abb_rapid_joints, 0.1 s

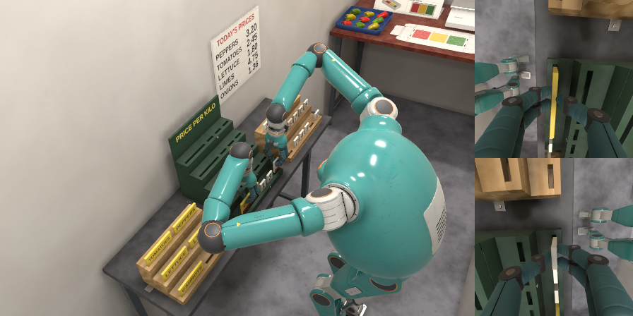R joints 129 53 -97 121 103 -70 -90, 392 -62 92, 2 0 -100, -100 1 -2, 3, tips 0 -9 145, 12 11 146, -12 11 146. L joints 86 69 -50 129 -87 95 79, 392 163 100, 2 -8 -100, 100 0 2, 3, tips 0 11 145, 12 -9 147, -12 -9 147. Torso joints 417. Base. Camera -150 945 1191, 43 -59 -68, -85 -53 -7
T_ROB_R: MoveAbsJ [128.8,53.3,-97.5,120.7,102.9,-69.7,-89.8], vmax, fine, tool0;
T_ROB_R: g_MoveTo 3.1;
T_ROB_R: Set_thumb [0.0,-9.3,145.0];
T_ROB_R: Set_index [11.5,10.9,146.0];
T_ROB_R: Set_middle [-11.5,10.8,146.1];
T_ROB_L: MoveAbsJ [86.2,68.8,-49.6,129.0,-86.7,95.0,79.4], vmax, fine, tool0;
T_ROB_L: g_MoveTo 2.9;
T_ROB_L: Set_thumb [0.0,10.7,145.2];
T_ROB_L: Set_index [11.5,-9.2,146.9];
T_ROB_L: Set_middle [-11.5,-9.2,147.0];
Set_torso [416.7];
Set_base [0.0,0.0,0.0];

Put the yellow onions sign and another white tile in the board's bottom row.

T_ROB_R: g_MoveTo 0.6;
T_ROB_R: Set_thumb [0.0,3.1,139.4];
T_ROB_R: Set_index [11.5,2.7,142.7];
T_ROB_R: Set_middle [-11.5,1.3,142.1];
T_ROB_L: MoveAbsJ [85.9,68.8,-49.6,128.7,-86.7,94.7,78.6], vmax, fine, tool0;
T_ROB_L: g_MoveTo 0.0;
T_ROB_L: Set_thumb [0.0,-1.2,139.4];
T_ROB_L: Set_index [11.5,2.4,142.0];
T_ROB_L: Set_middle [-11.5,2.2,142.2];
Set_base [0.1,0.0,0.0];
